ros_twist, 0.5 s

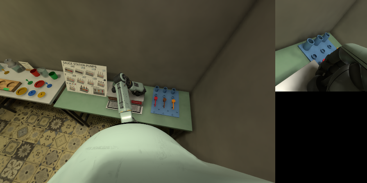R 628 -85 135, 1 0 -100, 2 -100 0, 40, tips 19 26 148, 31 85 150, 8 85 149, -13 51 68. Base. Head -8 56. Camera 100 -10 945, 55 -8 -83, -14 -99 0

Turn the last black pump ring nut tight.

twist: {linear: {x: 0.002, y: 0.001, z: 0.001}, angular: {x: 0.01, y: 0.00, z: -0.52}}
gripper: {position: 0.042}
thumb: {thumb_x: -0.004, thumb_y: -0.031, thumb_z: 0.006}
index: {index_x: 0.002, index_y: 0.019, index_z: 0.004}
middle: {middle_x: 0.000, middle_y: 0.014, middle_z: 0.004}
ring: {ring_x: 0.000, ring_y: 0.000, ring_z: 0.000}
cmd_vel: {linear: {x: 0.000, y: 0.000}, angular: {z: 0.000}}
head: {pan: 0.00, tilt: 0.00}
